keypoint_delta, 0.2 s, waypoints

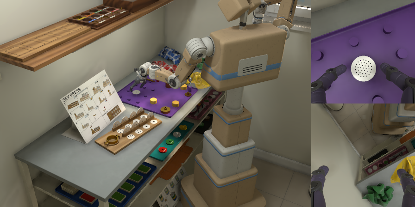R 702 958 2356, 0 100 0, -92 0 -39, 126, tips 0 -74 146, 0 74 147. L -141 1237 2177, -31 87 39, 77 0 63, 64, tips 0 41 146, 0 -40 146. Base. Camera 1285, 0 53 85, 100 0 0

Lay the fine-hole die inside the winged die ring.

R500500500500500500500500500 L500517500496499497503499503t500500500i500500500 B500500500
